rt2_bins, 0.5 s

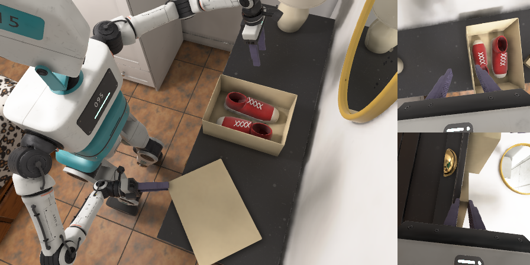R 359 -108 13, 92 38 -1, 0 0 100, 24. L 556 430 264, 26 0 -97, 0 -100 0, 68. Camera 625 -309 1133, -18 38 -91, 94 35 -5

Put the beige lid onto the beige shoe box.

0 128 119 156 128 129 130 254 128 128 128 128 128 128 120
